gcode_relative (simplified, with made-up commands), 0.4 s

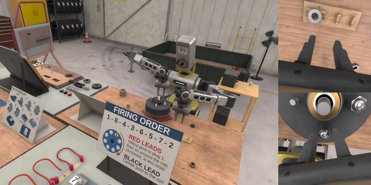R 248 -97 170, 0 1 -100, 41 -91 -1, 32. L 459 150 151, 0 -1 -100, 2 100 -1, 36. Base. Camera 1434 422 865, -75 -46 -47, -55 83 6

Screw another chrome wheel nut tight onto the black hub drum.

T1 G91 G1 X0.4 Y0.1 Z0.1 A-0.1 B0.0 C48.7 S31.6
